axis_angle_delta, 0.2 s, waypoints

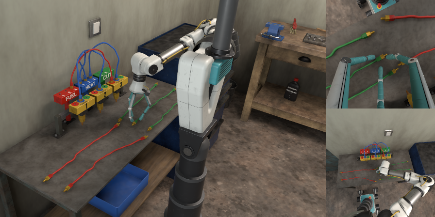R 416 -249 34, -1 12 -99, 83 56 6, 40, tips 0 -26 199, 23 13 200, -23 13 199. Base. Camera -290 876 929, 38 -76 -53, -87 -49 8

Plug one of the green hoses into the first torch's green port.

position: -0.1 0.0 -1.4; rotation: 0.06 -0.04 -1.00 0.4; gripper: 4.0; thumb: 0.0 0.0 0.0; index: 0.0 0.0 0.0; middle: 0.1 0.0 0.0
base: 0.0 0.0 0.0
